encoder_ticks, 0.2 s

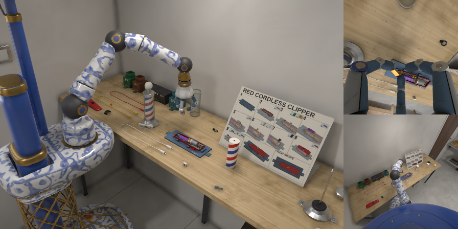R joints -12 41 -47 88 33 63 44, 549 -172 108, 4 -1 -100, 5 -100 1, 29, tips 0 -24 132, 17 10 131, -20 12 133. Torso joints 533. Base. Camera -342 -1126 872, 55 65 -52, 77 -64 1
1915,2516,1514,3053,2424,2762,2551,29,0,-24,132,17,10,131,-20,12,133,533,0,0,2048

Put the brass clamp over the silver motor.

1992,2555,1470,3020,2464,2805,2701,14,0,-22,131,17,10,131,-17,9,131,533,0,0,2048
